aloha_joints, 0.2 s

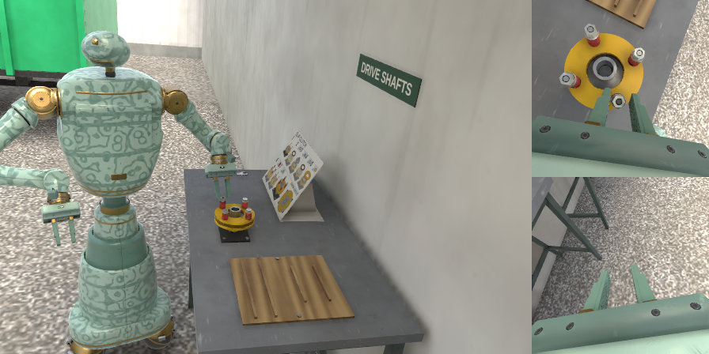R joints 36 54 -65 127 31 -82 -86, 456 -219 76, 71 4 -70, 5 -100 0, 33. L joints 5 42 2 133 78 -118 -117, 411 336 140, 48 -3 -88, -5 -100 0, 29. Torso joints 379. Base. Camera 1786 -248 890, -80 44 -40, 44 89 10
[0.085, 0.730, 0.043, 2.318, 1.369, -2.052, -2.048, 0.27, 0.629, 0.944, -1.129, 2.208, 0.542, -1.434, -1.494, 0.30, 0.379, 0.000, 0.000, 0.000]

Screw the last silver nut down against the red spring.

[0.251, 0.784, -0.149, 2.277, 1.486, -2.310, -1.479, 0.27, 0.628, 0.943, -1.129, 2.208, 0.541, -1.434, -1.494, 0.30, 0.379, 0.000, 0.000, 0.000]
